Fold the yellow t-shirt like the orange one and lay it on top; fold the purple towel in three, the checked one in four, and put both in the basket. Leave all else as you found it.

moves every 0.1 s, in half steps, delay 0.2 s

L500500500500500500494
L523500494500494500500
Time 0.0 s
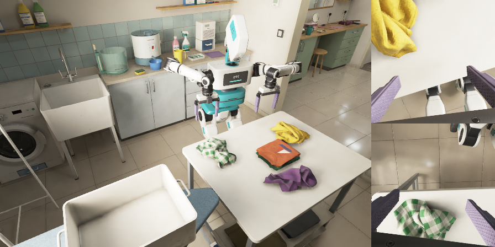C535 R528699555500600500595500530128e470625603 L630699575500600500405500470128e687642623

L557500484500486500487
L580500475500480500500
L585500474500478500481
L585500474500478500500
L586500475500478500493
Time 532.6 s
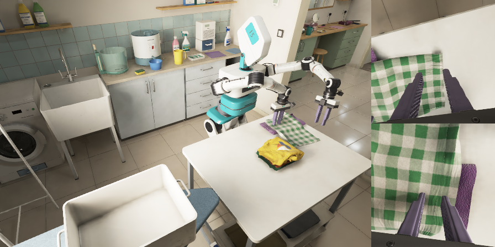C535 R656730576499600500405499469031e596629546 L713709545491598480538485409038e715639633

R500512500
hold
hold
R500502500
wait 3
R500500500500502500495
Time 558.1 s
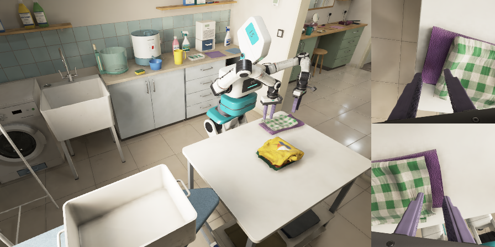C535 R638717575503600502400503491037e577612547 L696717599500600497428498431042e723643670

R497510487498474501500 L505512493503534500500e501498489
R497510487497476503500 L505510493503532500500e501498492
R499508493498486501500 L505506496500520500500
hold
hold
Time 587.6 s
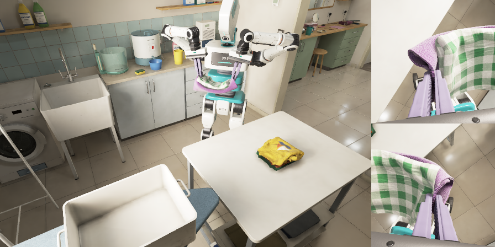C535 R518638585516599494407517533006e466583651 L568638568484598505407483533007e650587583

B500500496
B499500494
B499500491
B499500489
B498500487
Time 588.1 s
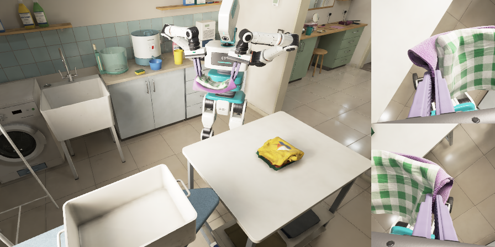C535 R517638586516599494408517535006e466583653 L566638568484598506408483535007e649587582

B498500486
B498500484
B498500483
B498500483
B498500484
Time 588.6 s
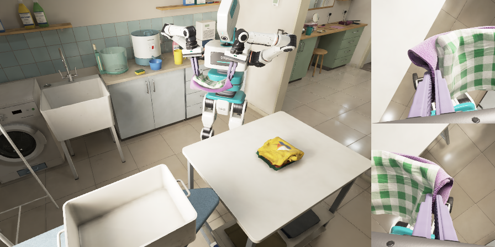C535 R512638591516599493410517540006e465583659 L561638570484598507410483539007e645587579

B498500484
B498500485
B498500486
B498500487
B498500489
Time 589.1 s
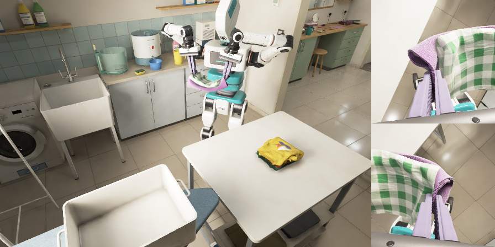C535 R508638596515599492412517545006e465583668 L555638572484598508412483545007e639587576

B499500491
B499500494
B500500496
hold
B500500498
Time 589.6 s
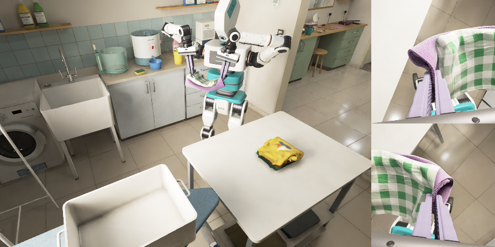C535 R505638599515599492414517548006e465583673 L552638574485598508414483548007e636587575

B499500496
B499500494
B499500491
B498500489
B498500487
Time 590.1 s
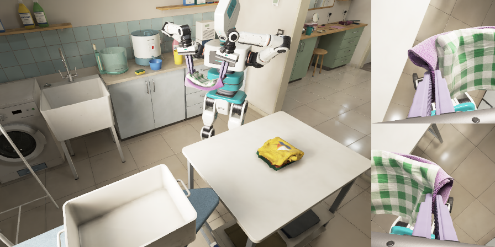C535 R504638601515599491415517549006e465583674 L550638574485598508415483549007e634587574

B498500485
B498500484
B498500483
B498500483
B498501484
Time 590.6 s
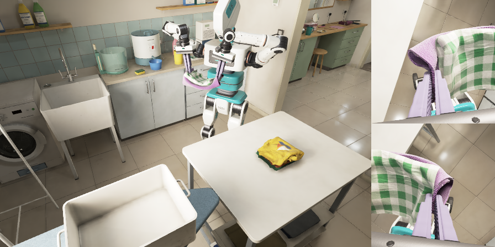C535 R501638605514599491417517553006e465583681 L546638577485598509417483553007e629587572

B498501484
B498500485
B498499486
B498500488
B499500490
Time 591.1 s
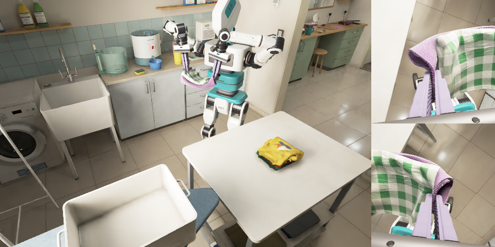C535 R497638611514599490421517559006e466583689 L540638580486598510421483559007e624587570

B499500493
B499500495
hold
B500500499
B500500497
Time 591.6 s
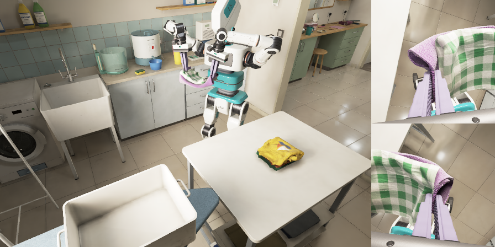C535 R495638614513599489423517561006e467583694 L537638582486598510423483561007e620587570

B499500494
B499500491
B499500488
B498500485
B497500483
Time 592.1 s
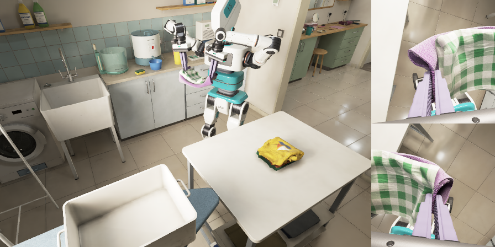C535 R495638616513599489424517562006e468583696 L536638583486598511424483562007e618587569

B497500481
B498500479
R498500501 B497500477
B497500476
R501500502500502500500 B497500474
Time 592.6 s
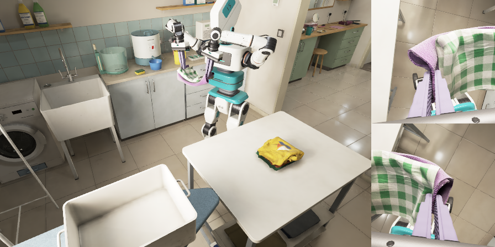C535 R491638623512599488428517567006e470583704 L530638587487598512428483567007e612587568

L500498500500502500500 B497500473
B496500473
L500500500 B496500472
R498498501 B496500472
B496500472
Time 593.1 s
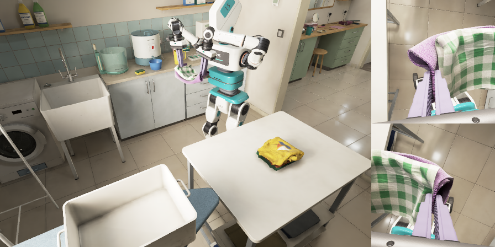C535 R487639635511599487436517575006e474583717 L521638595489598513436483575007e601587567

B497500473
L500500500 B497501474
B497501475
R502500499 B497500477
B497500479
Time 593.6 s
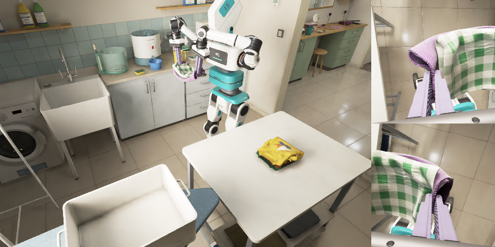C535 R484638646510598486444517581006e479583729 L514638603490598514444483581007e591587567

B497500480
B498500482
L502500499 B498500485
B498500488
B499500490
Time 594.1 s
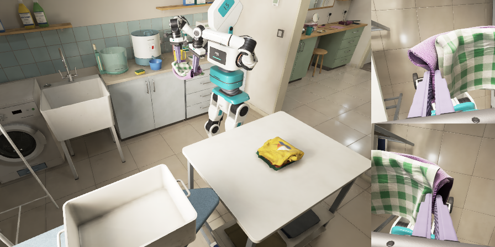C535 R482638655509599485451517585006e485583738 L509638609491598515451483585007e583587567

B499500493
B499500496
B502500498
B513500500
R499500498 B528500500
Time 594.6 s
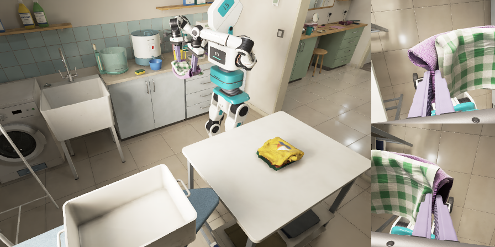C535 R482638658508599485453517587006e487583742 L508638611491598515453483587007e580587568

B541500500
B547500499
B544500499
B532500499
R504498502500500500500 B514500500
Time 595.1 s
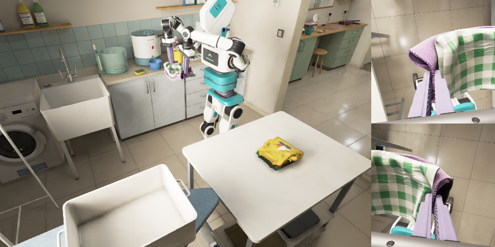C535 R466639649508599485453517587006e473583734 L491639602491598515453483587007e566587560

hold
B498500500
B500500500
B502500500
B503500500
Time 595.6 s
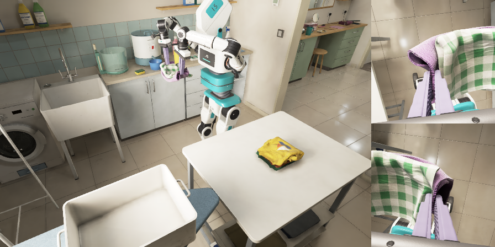C535 R461638647508599485453517587006e466583730 L487638600491598515453483587007e558587556

B504500500
R501498502 B505500500
B505500500
B505500500
B506500500
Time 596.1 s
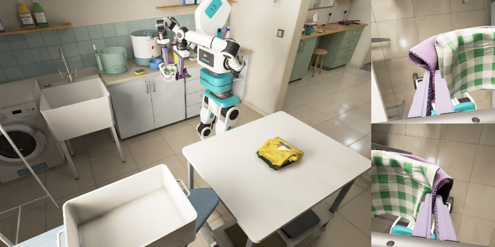C535 R459638646508599485453517587006e464583730 L485638599491598515453483587007e557587555

B507500500
B507500500
B507500500
B507500500
B508500500
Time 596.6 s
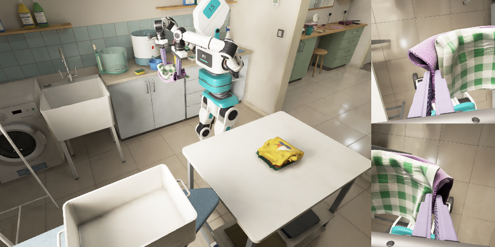C535 R456638644508599485453517587006e462583728 L482639597492598515453483587007e554587554

B509500500
B509500500
B509500499
B510500499
B510500500
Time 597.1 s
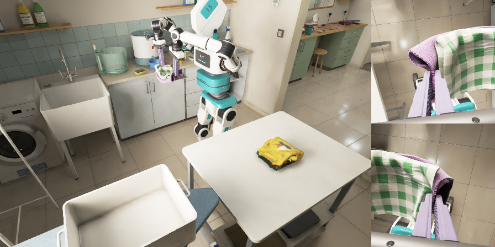C535 R452638642508599485453517587006e458583726 L478639595492598515453483587007e550587552

B510500500
B510500500
B511500500
B511500500
B511500500
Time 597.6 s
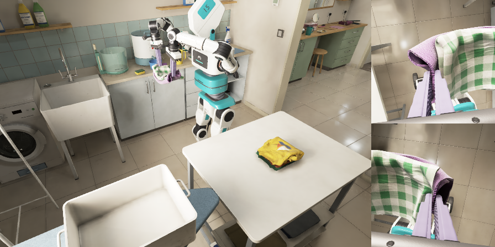C535 R447638639508599485453517587006e453583723 L473638593491598515453483587007e545587549

B511500500
B511500500
B511500500
B511500500
B511500500
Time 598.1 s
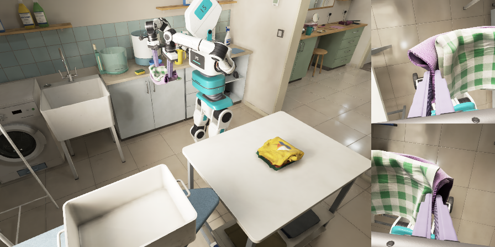C535 R442638636508599485453517587006e448583721 L468638590491598515453483587007e539587546

B511500500
B510500499
B510500499
B510500500
B510500500
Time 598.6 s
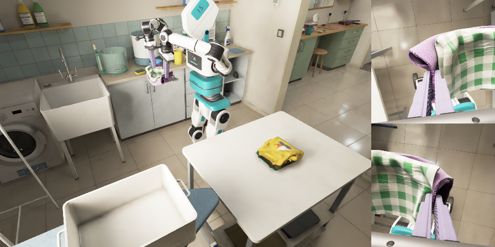C535 R437638634508599485453517587006e443583718 L462639587492598515453483587007e534587543

B510500500
B510500500
B509500500
B508500500
B508500500
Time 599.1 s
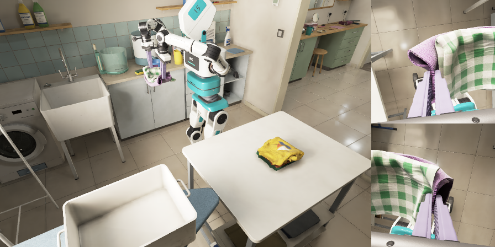C535 R432638631508599485453517587006e438583715 L458638585492598515453483587007e529587541

B508500500
B508500500
B507500500
B506500500
B505500500
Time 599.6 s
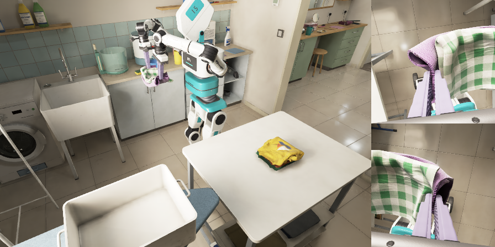C535 R428638629508599485453517587006e434583713 L454638583492598515453483587007e525587539

B505500500
B505500500
B504500500
B504500500
hold
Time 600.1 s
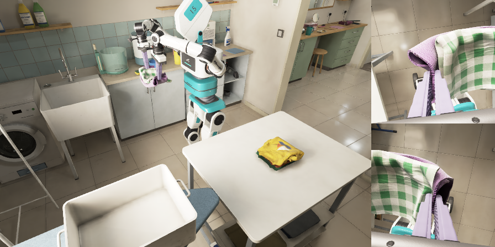C535 R426638628508599485453517587006e431583712 L452638581492598515453483587007e523587537

B502500500
hold
B501500500
hold
B501500500
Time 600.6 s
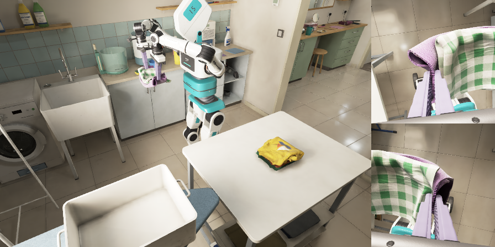C535 R425638627508599485453517587006e430583711 L450638581492598515453483587007e522587537

B502500500
B504500500
B505500500
B506500499
B507500499
B508500500
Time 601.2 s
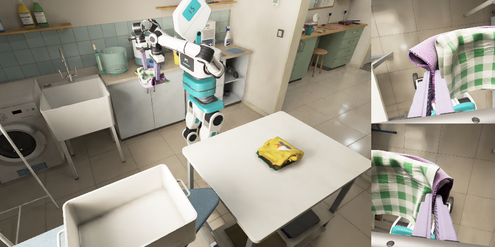C535 R423638626508599485453517587006e429583710 L449638580492598515453483587007e520587536

B508500500
B509500500
B510500500
B510500500
B510500500
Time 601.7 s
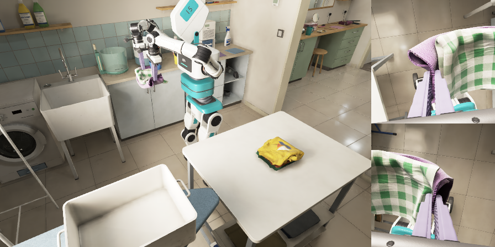C535 R420638625508599485454517587006e425583708 L445638578492598515454483587007e516587534

B510500500
B511500500
B510500500
B510500500
B509500500
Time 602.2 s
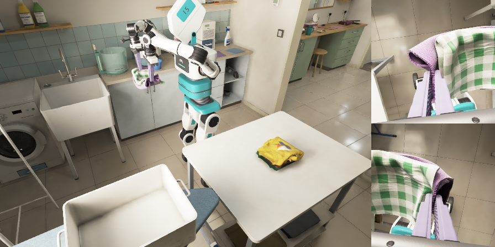C535 R415638622508599485453517587006e420583706 L440638575491598515454483587007e511587531

B508500500
B507500500
B507500500
B506500500
B505500500
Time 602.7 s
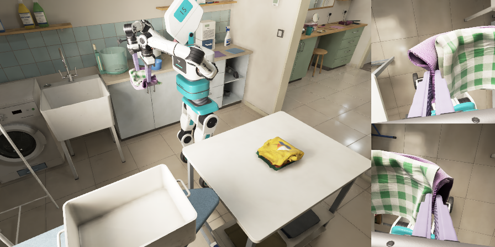C535 R410638620508599485454517587006e416583704 L436638573492598515453483587007e507587529

hold
B502500500
hold
hold
B501500499
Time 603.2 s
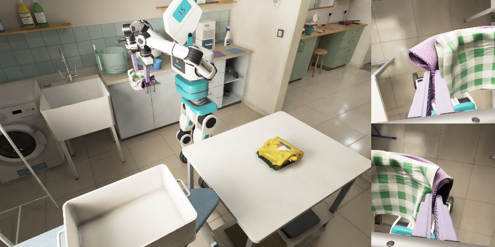C535 R409638619508599485453517587006e414583702 L434638572492598515454483587007e505587528

B503500499
B505500500
B506500500
B507500500
B508500500
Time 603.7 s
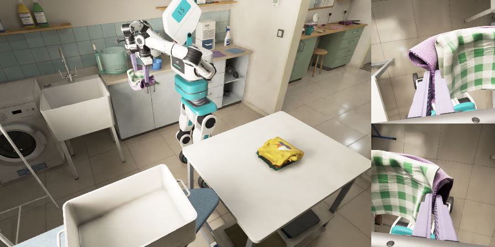C535 R407638618508599485454517587006e413583702 L432638571492598515454483587007e504587527

B509500500
B509500500
B510500500
B510500500
B510500500
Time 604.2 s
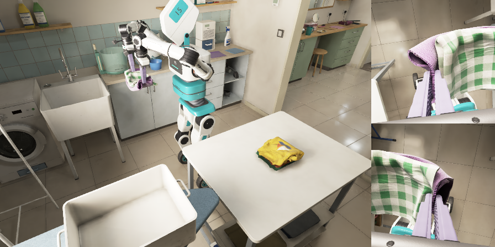C535 R403638616508599485454517587006e409583700 L428639569492598515454483587007e500587525

B510500500
B511500500
B511500500
B510500500
B509500500
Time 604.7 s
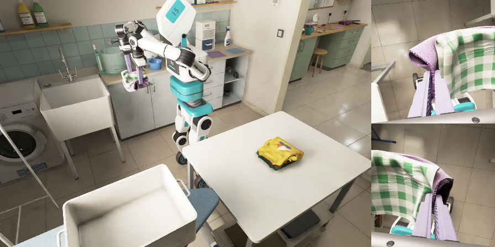C535 R398638613508599485454517587006e404583697 L423638567492598515454483587007e495587523

B508500500
B507500500
B507500499
B506500499
B505500500
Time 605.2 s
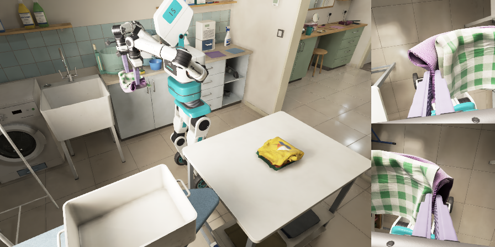C535 R394638611508599485454517587006e400583695 L420638564492598515454483587007e491587520

hold
B502500500
hold
hold
B501500500
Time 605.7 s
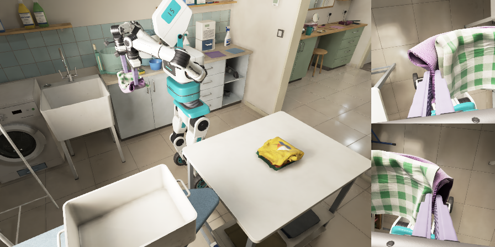C535 R392638610508599485454517587006e398583694 L418638564492598515454483587007e489587519

B503500500
B505500500
B506500500
B507500500
B508500500
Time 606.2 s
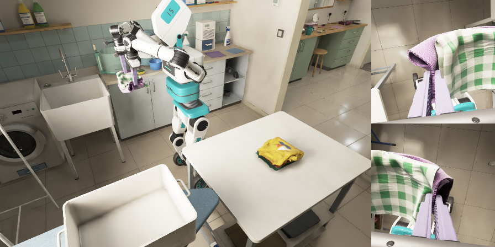C535 R391638609508599485454517587006e397583693 L416638563492598515454483587007e488587519

B508500500
B509500500
B510500500
B510500500
B510500500
